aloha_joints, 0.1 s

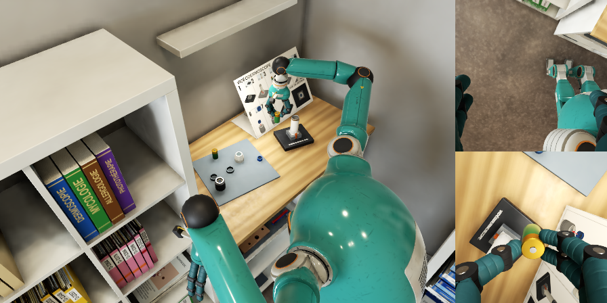R joints 101 112 -64 106 109 -94 20, 419 -458 180, 1 0 -100, 100 3 1, 17, tips 0 -17 145, 12 17 146, -12 17 147. L joints 72 137 -8 118 -35 105 -55, 265 339 345, 1 -1 -100, 0 -100 1, 126, tips 0 75 145, 12 -74 147, -12 -74 147. Torso joints 383. Base. Camera 11 621 1120, 38 -59 -71, -88 -48 -6
[1.265, 2.392, -0.139, 2.058, -0.605, 1.841, -0.965, 1.00, 0.000, 0.075, 0.145, 0.012, -0.074, 0.147, -0.012, -0.074, 0.147, 1.760, 1.954, -1.122, 1.852, 1.901, -1.647, 0.341, 0.14, 0.000, -0.017, 0.145, 0.012, 0.017, 0.146, -0.012, 0.017, 0.147, 0.383, 0.000, 0.000, 0.000]

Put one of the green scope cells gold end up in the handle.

[1.264, 2.396, -0.131, 2.050, -0.602, 1.847, -0.967, 1.00, 0.000, 0.075, 0.145, 0.012, -0.074, 0.147, -0.012, -0.074, 0.147, 1.820, 2.081, -1.170, 1.858, 1.937, -1.685, 0.234, 0.02, 0.000, -0.008, 0.142, 0.012, 0.009, 0.143, -0.012, 0.008, 0.144, 0.381, 0.000, 0.000, 0.000]
